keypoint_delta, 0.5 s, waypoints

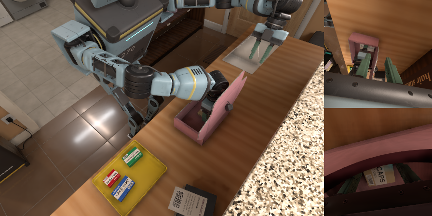R 175 770 529, 0 100 0, -67 0 -75, 82. L 351 543 636, -29 91 -30, 75 2 -66, 34. Base. Camera 1590, -6 80 59, 100 7 0

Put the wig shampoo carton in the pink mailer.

R496433499498500501500500500 L500500500 B500500500
